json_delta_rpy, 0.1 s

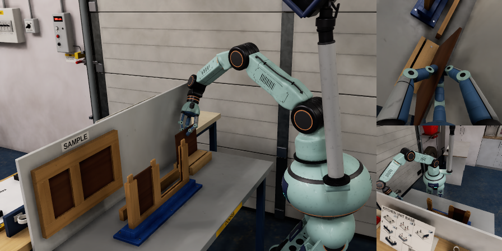R 519 -232 160, 15 55 -82, 95 -31 -3, 0, tips 0 -11 146, 4 4 145, -5 5 145. Base. Camera 135 1544 839, 19 -92 -33, -98 -19 -4

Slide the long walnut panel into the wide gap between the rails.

{"arm": {"position": {"x": 0.2, "y": 1.9, "z": 12.3}, "grip": 0.32}}
